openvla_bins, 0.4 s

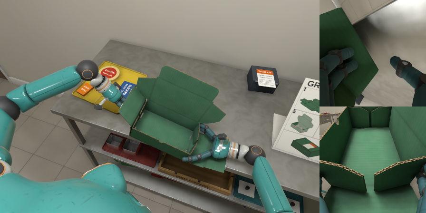R 123 132 827, -92 -19 34, 35 -76 55, 126, tips 0 -85 139, 12 76 144, -12 75 146. L -119 19 851, 54 61 58, -53 -29 80, 55, tips 0 37 145, 12 -38 147, -12 -32 147. Base. Camera 1633, 0 -62 -79

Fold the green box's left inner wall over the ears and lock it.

120 127 128 128 128 128 255 128 116 126 128 137 126 128 138 126 138 136 130 143 107 154 145 128 131 128 128 128 127 128 123 127 128 128 128
